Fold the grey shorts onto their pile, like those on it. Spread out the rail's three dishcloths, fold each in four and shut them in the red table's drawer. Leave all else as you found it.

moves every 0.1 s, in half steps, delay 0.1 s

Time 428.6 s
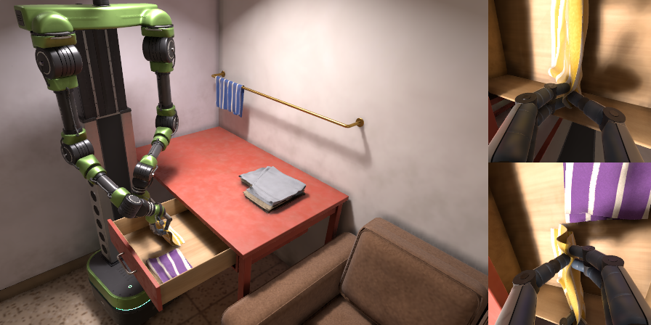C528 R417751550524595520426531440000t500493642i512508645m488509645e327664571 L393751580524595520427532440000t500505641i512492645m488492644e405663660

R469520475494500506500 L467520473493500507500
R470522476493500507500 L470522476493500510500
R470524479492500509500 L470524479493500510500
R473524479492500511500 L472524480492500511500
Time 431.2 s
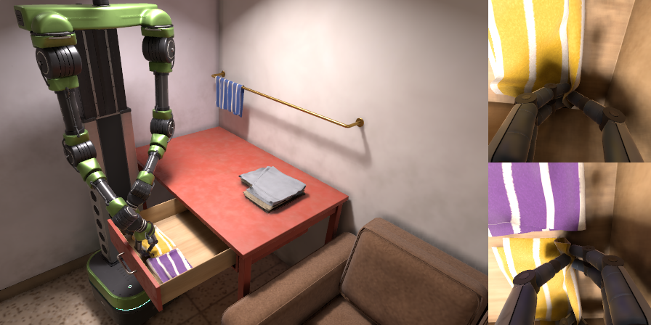C528 R400770535500600501423501437000t500494642i512508645m488509645e332664568 L375770565501600501423502437000t500505642i512492645m488492644e402663645

hold
R499502501
hold
hold
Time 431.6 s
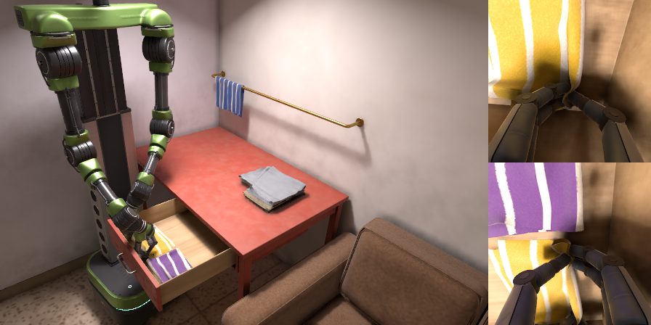C528 R399771535499600500423499437000t500494642i512508645m488509645e332664568 L375771565501600500423501437000t500505642i512492645m488492644e402663643

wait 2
Rt500509496i500492496m500492496 Lt500493496i500507496m500507497
Rt500495501i500504500m500504500 Lt500507501i500495500m500496500
Rt500485503i500513501m500512501 Lt500517504i500487502m500488502
Rt500482503i500514501m500513501 Lt500518504i500485502m500486502
Rt500486503 L500500500t500516503i500489502
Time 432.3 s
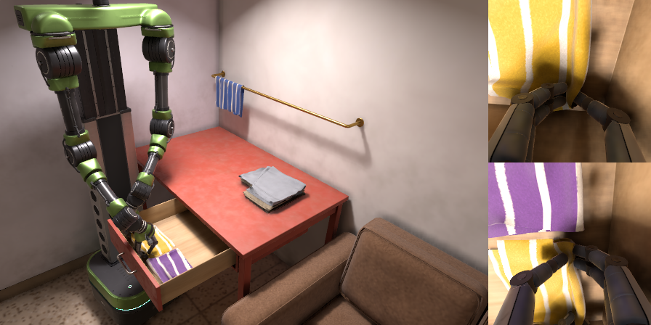C528 R399771535499600500423499437012t500486644i512515646m488515646e332664568 L375771565501600501423501437013t500515644i512485645m488485645e402663643

Rt500494501i500505501m500504501 Lt500506501i500495501m500495501
Lt500501500
hold
R499498501
R497498500 L497498500t500499500
hold
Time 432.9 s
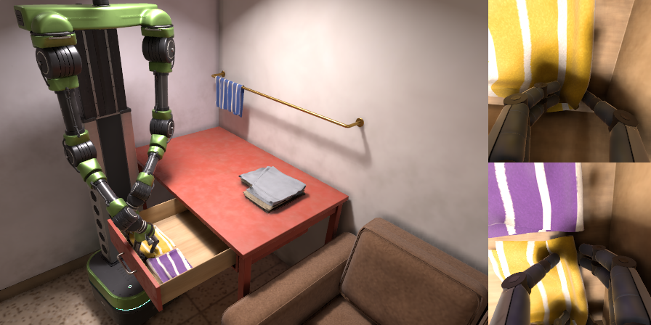C528 R399771535499600500423499437029t500477645i512523647m488522647e332664568 L375771565501600500423501437029t500524645i512478647m488478647e402663643

R496500499 L496498499
L496500499
R496498499 L496498499
R496492499 L496494499
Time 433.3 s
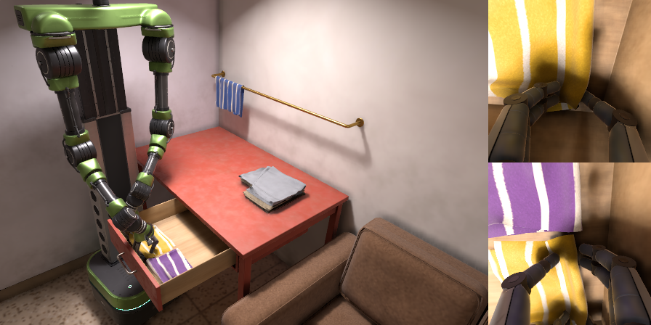C528 R399771535499600500423499437029t500476645i512523647m488522647e332664568 L374771564500600500423501437028t500523645i512478647m488478647e402663643

R496486499 L496486499
R496476499 L494474497
R496466499 L493464496
R496454499 L496452496t500503501
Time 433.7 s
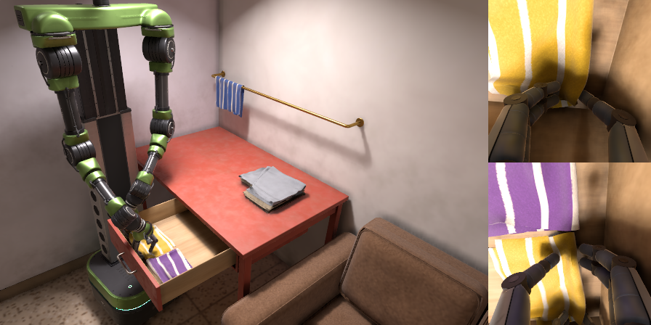C528 R398768534499600500423499437029t500476645i512523647m488522647e331664569 L374768564500600500423501437026t500521645i512478647m488478647e402663644

R499446501 L496444496
R501442501 L499438499t500505501
R506440503 L501436501
R509440506 L504436504t500504500
